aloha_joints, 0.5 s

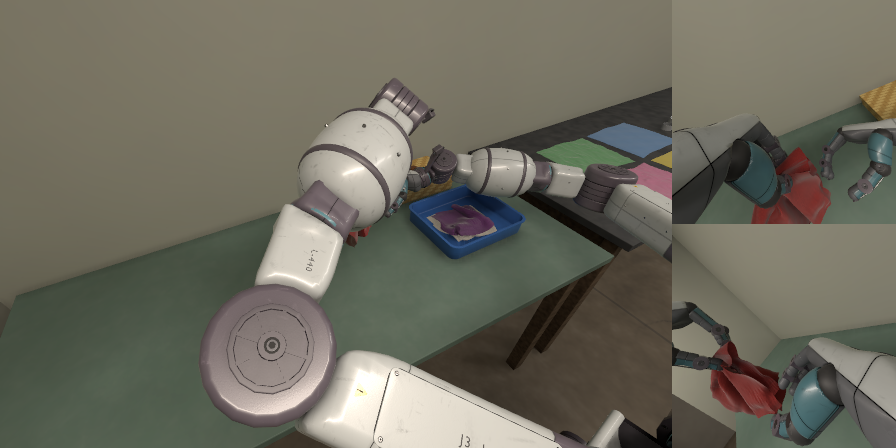R joints 113 41 -76 88 142 -39 18, 806 34 218, -46 85 -25, 89 46 -4, 40, tips 21 28 153, 30 88 154, 6 88 154. L joints 152 40 -94 102 76 -83 68, 799 109 337, 3 0 -100, -100 -9 -3, 0, tips 22 -50 151, 30 -71 154, 5 -71 154. Torso joints 282. Base. Camera 278 513 773, 64 -41 -65, -58 -82 -5
[2.659, 0.700, -1.644, 1.787, 1.335, -1.454, 1.185, 0.00, 0.022, -0.050, 0.151, 0.030, -0.071, 0.154, 0.005, -0.071, 0.154, 1.967, 0.724, -1.329, 1.545, 2.487, -0.675, 0.315, 0.34, 0.021, 0.028, 0.153, 0.030, 0.088, 0.154, 0.006, 0.088, 0.154, 0.282, 0.000, 0.000, 0.000]

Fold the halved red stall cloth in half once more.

[2.659, 0.700, -1.643, 1.788, 1.335, -1.454, 1.185, 0.00, 0.024, -0.065, 0.145, 0.029, -0.059, 0.149, 0.007, -0.065, 0.151, 1.939, 0.703, -1.295, 1.564, 2.418, -0.658, 0.370, 0.33, 0.021, 0.027, 0.153, 0.030, 0.087, 0.154, 0.006, 0.088, 0.154, 0.282, 0.000, 0.000, 0.000]
